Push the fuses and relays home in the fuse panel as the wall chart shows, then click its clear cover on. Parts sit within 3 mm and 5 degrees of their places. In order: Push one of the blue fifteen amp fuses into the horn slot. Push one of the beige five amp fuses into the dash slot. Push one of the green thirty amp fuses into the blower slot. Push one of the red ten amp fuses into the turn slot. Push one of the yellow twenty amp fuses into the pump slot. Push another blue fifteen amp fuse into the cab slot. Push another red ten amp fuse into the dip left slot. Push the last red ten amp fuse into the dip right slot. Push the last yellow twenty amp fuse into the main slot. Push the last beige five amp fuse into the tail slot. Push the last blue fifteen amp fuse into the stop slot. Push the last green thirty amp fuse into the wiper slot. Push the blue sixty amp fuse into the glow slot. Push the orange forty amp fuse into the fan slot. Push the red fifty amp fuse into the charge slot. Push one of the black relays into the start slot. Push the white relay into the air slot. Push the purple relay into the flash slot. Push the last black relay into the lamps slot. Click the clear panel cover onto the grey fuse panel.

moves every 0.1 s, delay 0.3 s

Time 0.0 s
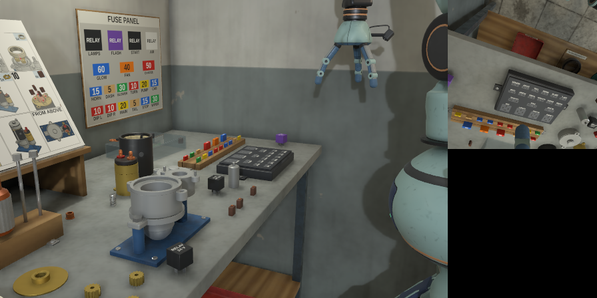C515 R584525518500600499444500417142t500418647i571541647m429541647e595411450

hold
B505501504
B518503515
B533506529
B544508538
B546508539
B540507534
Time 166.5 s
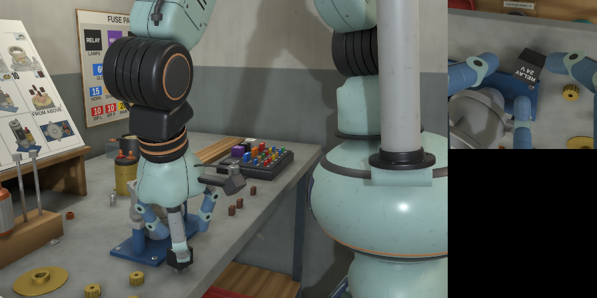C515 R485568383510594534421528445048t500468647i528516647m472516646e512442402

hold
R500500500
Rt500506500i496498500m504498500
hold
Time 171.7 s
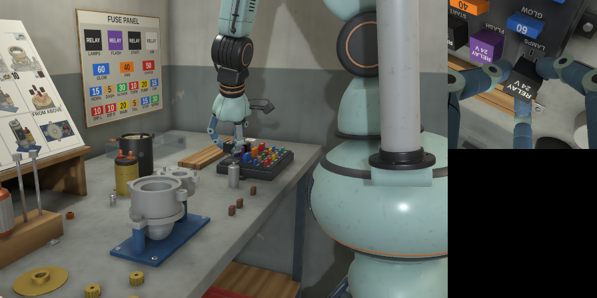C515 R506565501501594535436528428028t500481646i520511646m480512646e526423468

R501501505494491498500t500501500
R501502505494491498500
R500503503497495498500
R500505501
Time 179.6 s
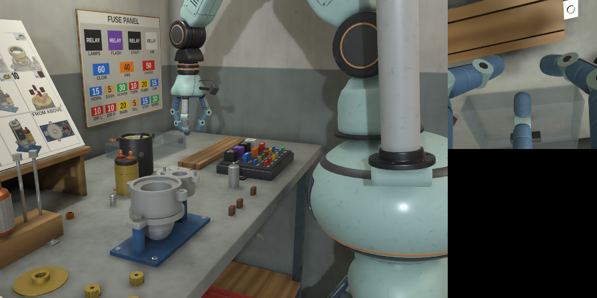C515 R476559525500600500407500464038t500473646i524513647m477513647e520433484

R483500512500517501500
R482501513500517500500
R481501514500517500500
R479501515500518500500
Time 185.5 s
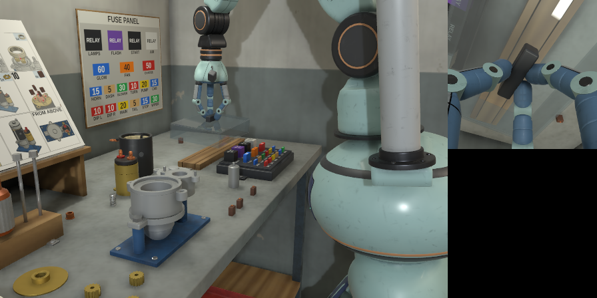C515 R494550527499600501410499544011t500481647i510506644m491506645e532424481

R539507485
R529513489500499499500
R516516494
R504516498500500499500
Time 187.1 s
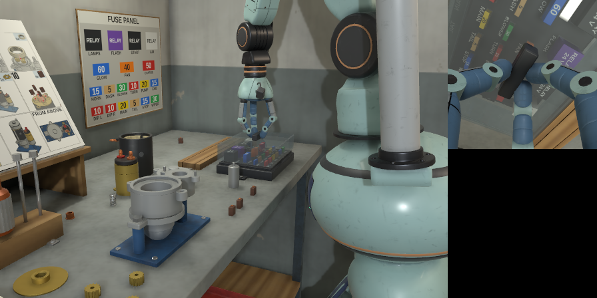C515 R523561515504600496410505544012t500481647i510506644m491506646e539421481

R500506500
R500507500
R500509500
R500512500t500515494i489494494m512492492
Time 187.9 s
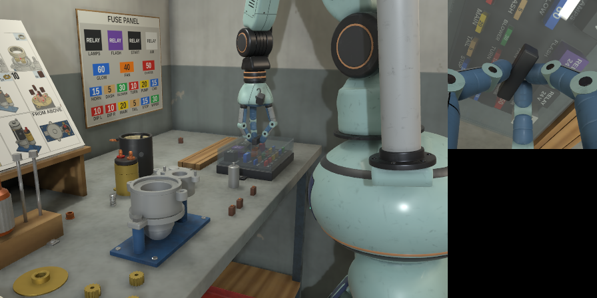C515 R523564515504600496410505544010t500482646i509506644m492506645e537423484

R498510501
R498506501
R498501501
R499497501500500501500
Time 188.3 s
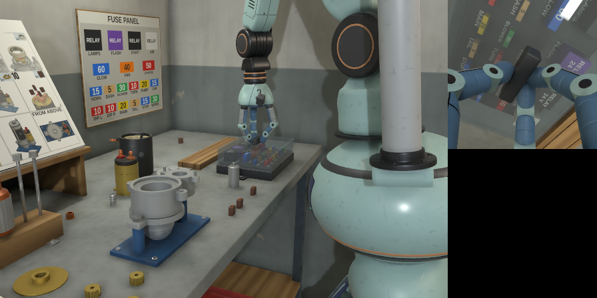C515 R523564515505600496411506544009t500483645i507508643m493508644e536423484

R499497500
hold
hold
R499500501t500511496i494494496m507493495
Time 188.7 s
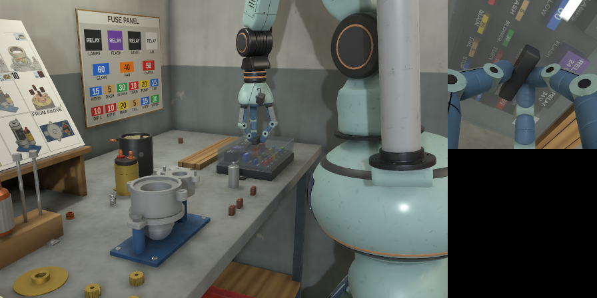C515 R523564515505600496410506544009t500483646i507507644m493508644e537423484

Rt500504499i498498499m503498499
R499501501t500499500i501501500m499501500
Rt500497500i503502500m497501500
Rt500495500i504502500m495502500
R500498500t500499500i504501501m495502501
R500487499t500493499i510504501m489505501
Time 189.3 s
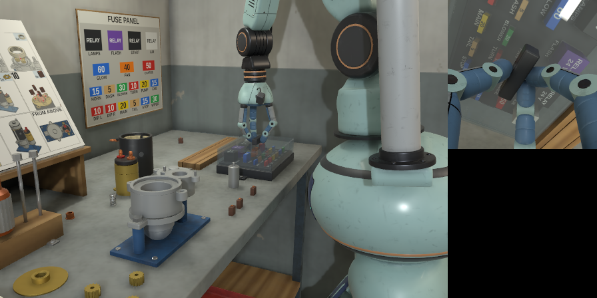C515 R523564515504600496410506544012t500481647i508508644m493508645e537423484

R500475499t500483500i520509502m480509502
R502463497t500485500i519509502m481508501
R505455495
R507454492i507503500m493503500
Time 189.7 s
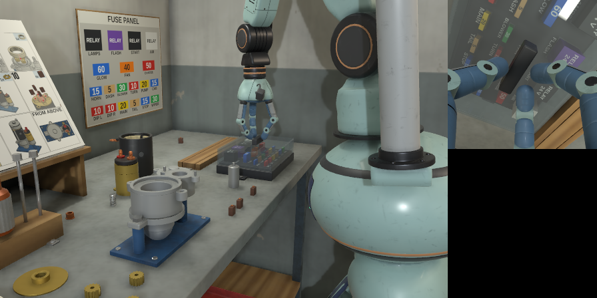C515 R523560515504600496410505544026t500475647i515511645m485512645e538422482

R507458490
R506467491
R505477494
R502488498
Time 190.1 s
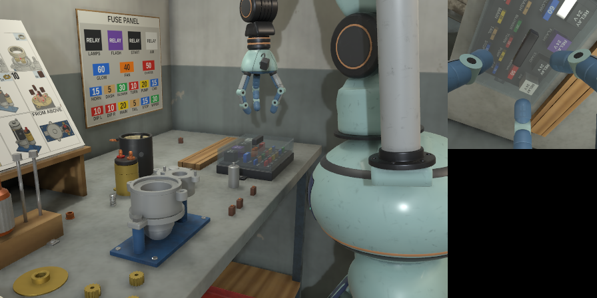C515 R525540512504600496410505544058t500462647i532519647m468519646e549413467

hold
R500500500
hold
hold
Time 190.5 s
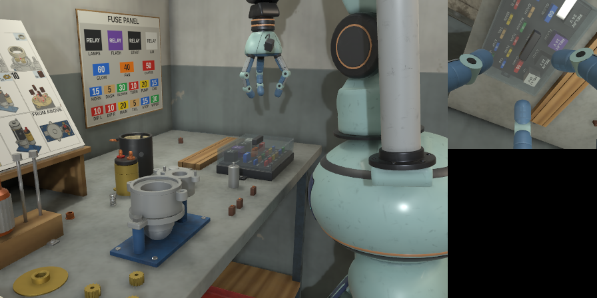C515 R526532510504600496410505544060t500462647i533519646m467519647e555410457

R500501500
hold
hold
hold
hold
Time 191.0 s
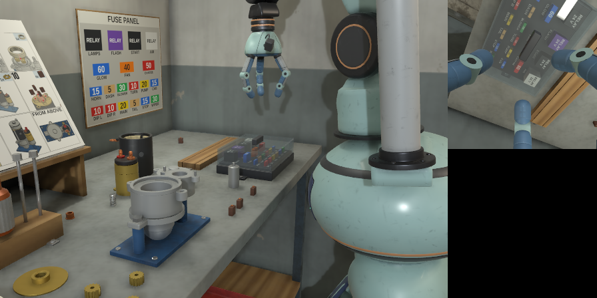C515 R526532510504600496410505544060t500462647i533519646m467519647e555410457

hold
hold
hold
hold
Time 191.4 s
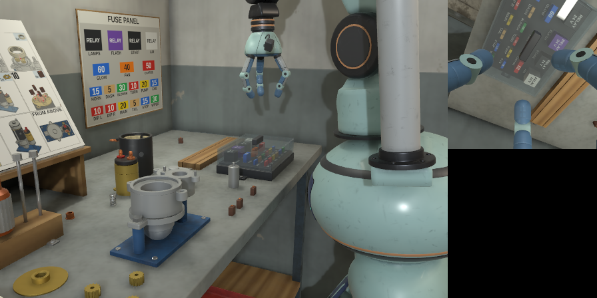C515 R526532510504600496410505544060t500462647i533519646m467519647e555410457

hold
hold
hold
hold
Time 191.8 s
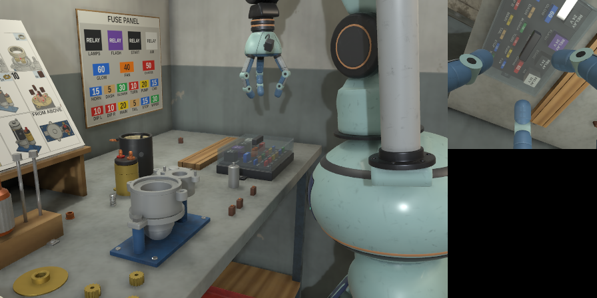C515 R526532510504600496410505544060t500462647i533519646m467519647e555410457

done
